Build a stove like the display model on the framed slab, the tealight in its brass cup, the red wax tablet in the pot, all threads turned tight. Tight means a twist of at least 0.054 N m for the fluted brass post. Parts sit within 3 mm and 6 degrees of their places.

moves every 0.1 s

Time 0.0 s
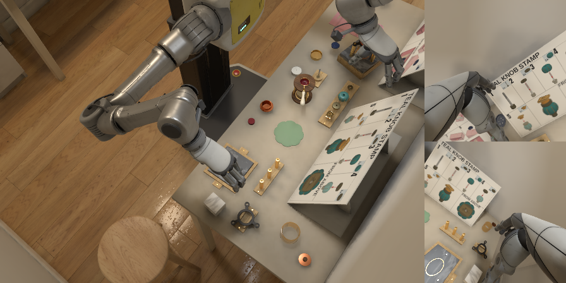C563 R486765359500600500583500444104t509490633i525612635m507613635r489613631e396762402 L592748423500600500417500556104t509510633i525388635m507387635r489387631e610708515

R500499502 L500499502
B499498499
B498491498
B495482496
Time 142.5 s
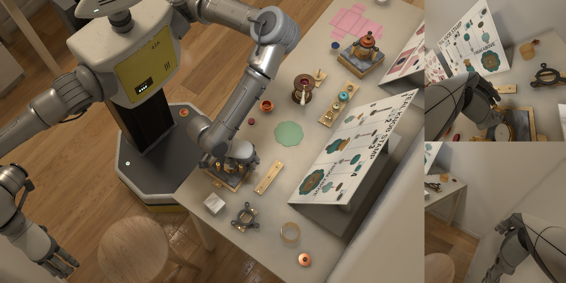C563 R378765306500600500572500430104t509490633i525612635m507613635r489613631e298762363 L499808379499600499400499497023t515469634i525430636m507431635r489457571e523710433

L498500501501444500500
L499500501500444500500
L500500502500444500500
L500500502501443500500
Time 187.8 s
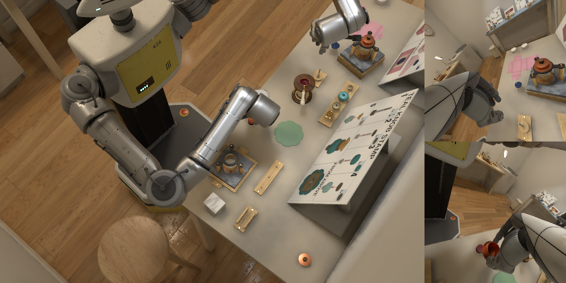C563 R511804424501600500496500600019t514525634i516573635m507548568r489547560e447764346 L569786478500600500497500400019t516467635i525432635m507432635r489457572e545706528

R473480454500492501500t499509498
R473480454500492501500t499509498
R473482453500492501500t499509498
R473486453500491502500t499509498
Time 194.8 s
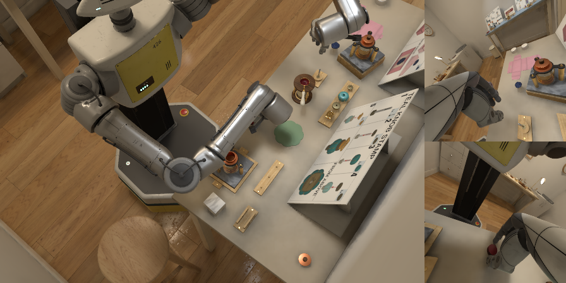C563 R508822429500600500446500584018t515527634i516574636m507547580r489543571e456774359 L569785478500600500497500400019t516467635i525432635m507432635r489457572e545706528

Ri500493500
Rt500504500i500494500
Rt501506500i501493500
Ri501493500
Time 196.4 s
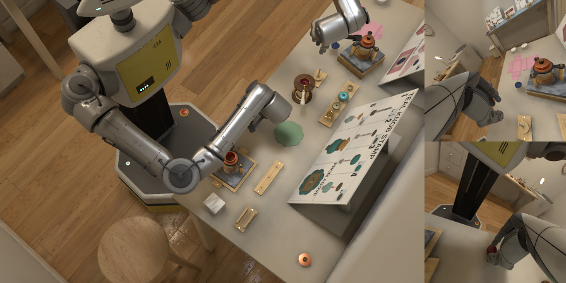C563 R508818428501600500447500585010t515531635i516566636m507548571r489545563e455772358 L570786478500600500497500400019t516467635i525432635m507432635r489457572e545706528

R488472474500512500500
R483470464501517500500e471487463
R481472460501518501500e465486461
R481473459500519501500
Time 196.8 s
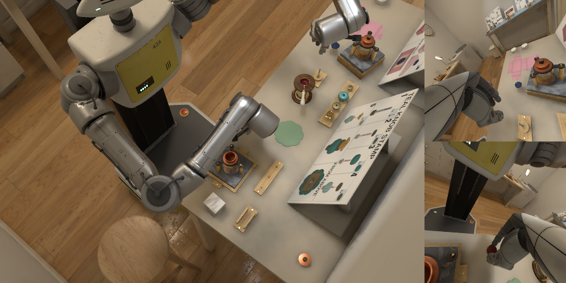C563 R502807415501600500466500594010t515531635i516566636m507548570r489545561e443767343 L569785478500600500497500400019t516467635i525432635m507432635r489457572e545706528

R482474459500519500500
R482475459500519500500
R482478459500519501500
R482485461500518501500
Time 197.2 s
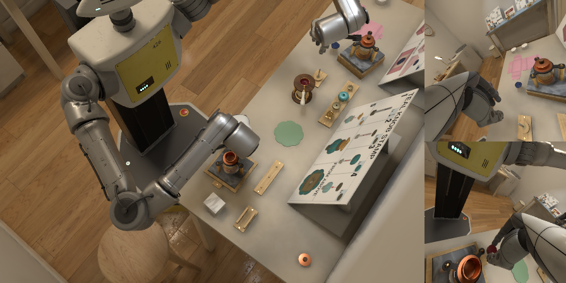C563 R494796395501600500497500600010t515531635i516566636m507548570r489545561e426762330 L569785478500600500497500400019t516467635i525432635m507432635r489457572e545706528

R484491465500516501500
R488495474500512500500
R492498484500507500500
R496499493500503500500
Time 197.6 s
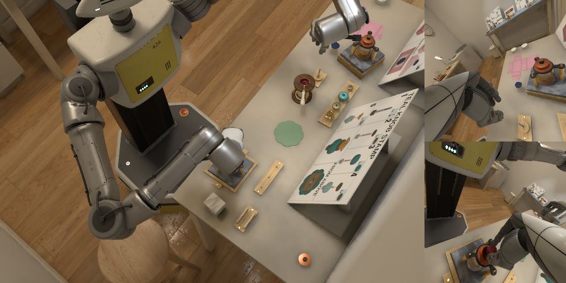C563 R490794386501600500512500599010t515531635i516566636m507548570r489545561e413761324 L569785478500600500497500400019t516467635i525432635m507432635r489457572e545706528

R498500498
hold
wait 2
R499503501
R499507501
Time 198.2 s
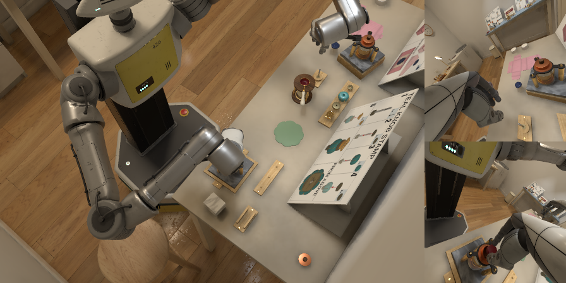C563 R490795386501600500512500599010t515531635i516566636m507548570r489545561e412761324 L569785478500600500497500400019t516467635i525432635m507432635r489457572e545706528

R499507501
R499505500
R499503500
hold
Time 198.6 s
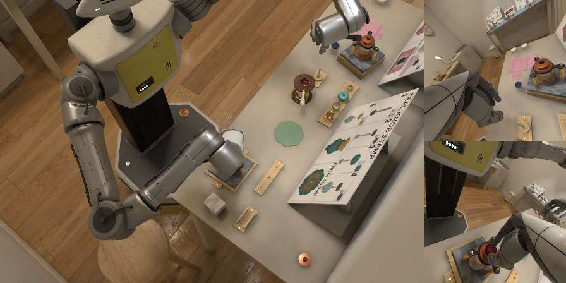C563 R490798386500600500512500599010t515531635i516566636m507548570r489545561e412763324 L569786478500600500497500400019t516467635i525432635m507432635r489457572e545706528

hold
hold
Rt501505499i501495499
Rt500499500i500499500
R498499500i500501500
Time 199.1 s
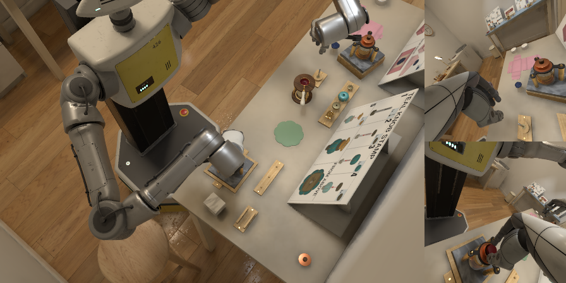C563 R490798386501600500512500599011t515530635i516567637m507548570r489545561e412763324 L569786478500600500497500400019t516467635i525432635m507432635r489457572e545706528

Rt500499500
Ri500501500
Rt500499500i500501500
Rt499495499i499505499m500500501
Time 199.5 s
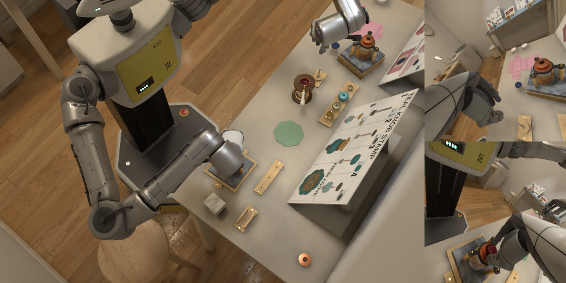C563 R490798386501600500512500599013t515529635i517569637m507548570r489545561e412763324 L569786478500600500497500400019t516467635i525432635m507432635r489457572e545706528

Rt499493499i499509499m500501503r500499505
Rt499495499m499501504r500498507
Rt500499500i500504500m499501504r500498507
Rt500502500m500498505r500499505
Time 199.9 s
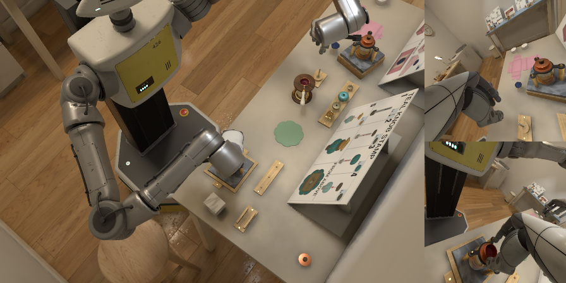C563 R490798386501600500512500599023t514523634i516577636m507549574r489543569e412763324 L569786478500600500497500400019t516467635i525432635m507432635r489457572e545706528

Rm500498505
Ri500499500m500499504
Rr500500501
Rm500500502
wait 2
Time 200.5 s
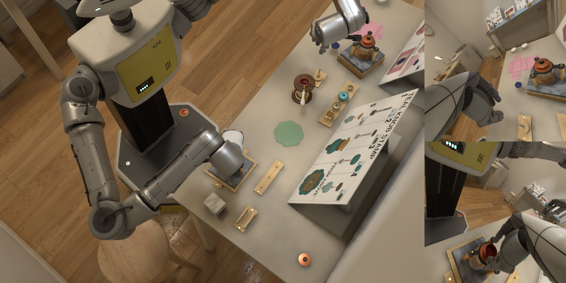C563 R490798386501600500512500599020t514525634i516577636m507547580r489543571e412763324 L569786478500600500497500400019t516467635i525432635m507432635r489457572e545706528

R499493500500501500500t500503500i500496499
R501486497500502501500i500495499e502489499
R508484487500507500500t501512498i502487497m500500498r500501498
R516487476500512500500t500501500i500499500m500501500r500501500
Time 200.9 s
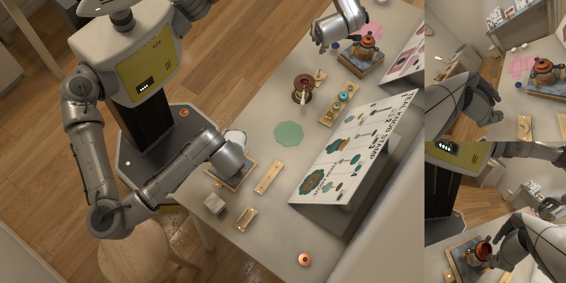C563 R492793382500600500519500598009t516532633i517568634m507547579r489544570e412759324 L569786478500600500497500400019t516467635i525432635m507432635r489457572e545706528

R521494468500516500500t500505499i500496499
R524502464500518500500t499496501i499505501m500500501r500500501
R524507464500519499500i499503501
R524509464500519499500
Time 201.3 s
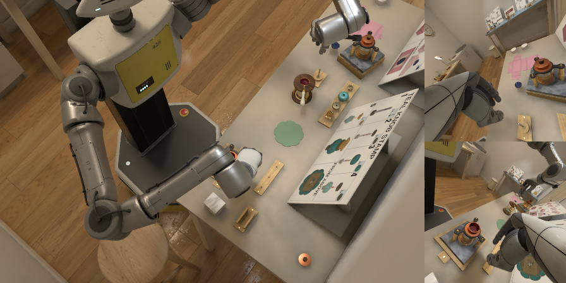C563 R503794367499600501544500590013t515530634i516572635m507547580r489544571e411759324 L569786478500600500497500400019t516467635i525432635m507432635r489457572e545706528

R525509464499520499500e502502501
R525509463499520499500e503500501
R525509463499519499500e506501502
R525510463499519499500e507503503
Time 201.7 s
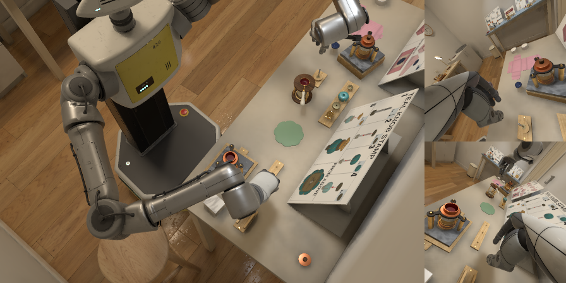C563 R512798353499600501565500576014t515529634i516572635m507547580r489544571e412759324 L569786478500600500497500400019t516467635i525432635m507432635r489457572e545707528

R525509464499519499500
R524509464499519499500
R524509464499519499500
R525509463499520499500
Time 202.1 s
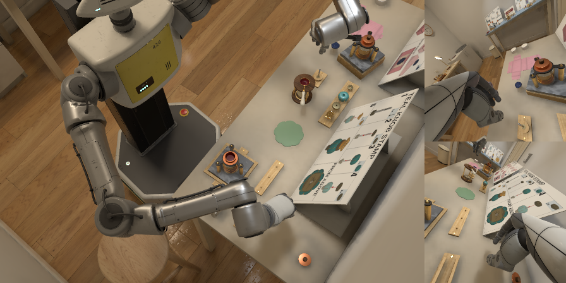C563 R524802336499600501585500553014t515529634i516572635m507547580r489544571e417760326 L569786478500600500497500400019t516467635i525432635m507432635r489457572e545706528

R525509464499520499500
R525509464499519499500
R525509464498519499500e522500512
R525509464498519499500e525498514
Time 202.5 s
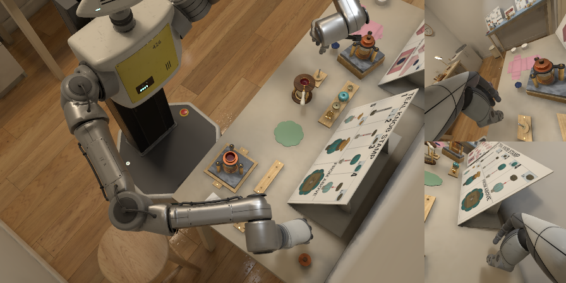C563 R534806322499600501595501531014t515529634i516572635m507547580r489544571e425760330 L569785478500600500497500400019t516467635i525432635m507432635r489457572e545706528

R523508466499518499500e527498516
R521508470499517499500
R515505478498512499500
R509503486498508499500
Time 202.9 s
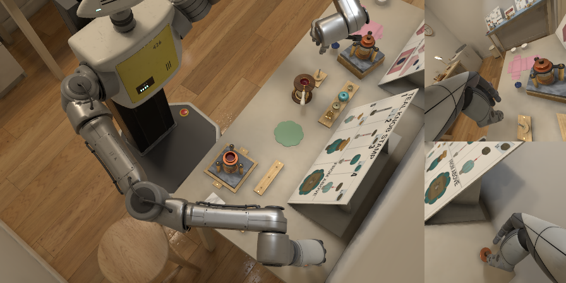C563 R543809309499600501600501507014t515529634i516572635m507547580r489544571e436759336 L570786478500600500497500400019t516467635i525432635m507432635r489457572e545707528

R503501494
R500500498
hold
hold
